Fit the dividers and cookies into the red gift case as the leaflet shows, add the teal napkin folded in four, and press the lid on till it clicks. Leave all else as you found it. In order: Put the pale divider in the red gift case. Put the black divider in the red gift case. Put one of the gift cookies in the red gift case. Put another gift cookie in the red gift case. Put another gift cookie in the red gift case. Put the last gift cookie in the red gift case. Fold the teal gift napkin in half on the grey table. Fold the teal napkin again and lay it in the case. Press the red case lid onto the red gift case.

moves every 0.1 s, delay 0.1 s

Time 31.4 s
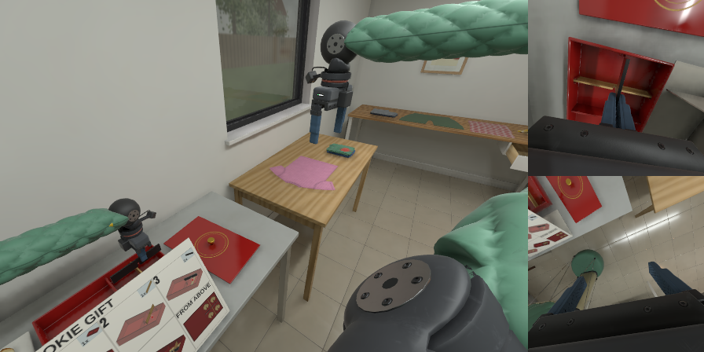C531 R542555393500600500572500570110e645493319 L388671385500600499581500442004e347583270 E455530

L500522498
L500515498
L500511499500501500500
L501505501
L502502502
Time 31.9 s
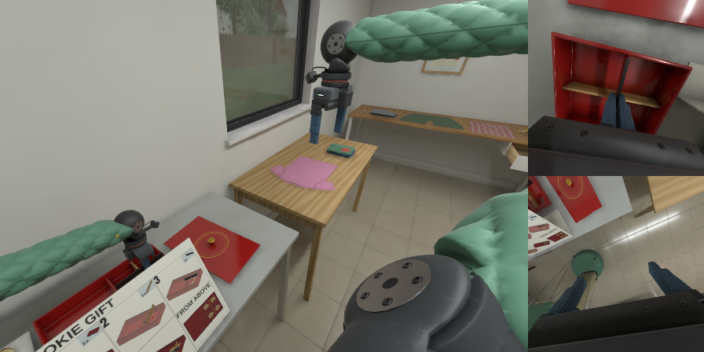C531 R542555393500600500572500570110e646493319 L388682386500600499581500441004e350589270 E455530

L502504501
L501508499
L501510498
L500510498
L500512499
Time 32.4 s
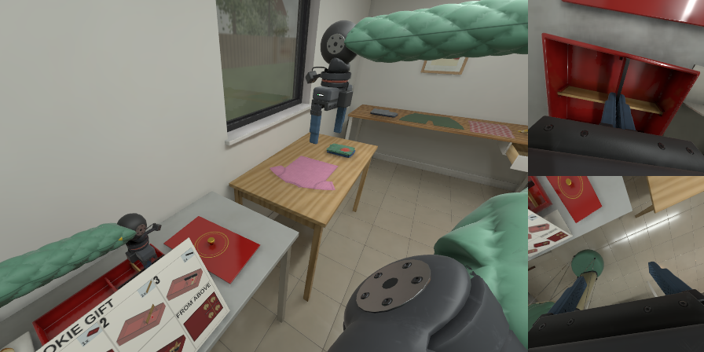C531 R542555393500600500572500570110e646493319 L389686386500600499581500441004e351592271 E455530

L500513499
L500514498
L500513498501500500500
L499508498
hold
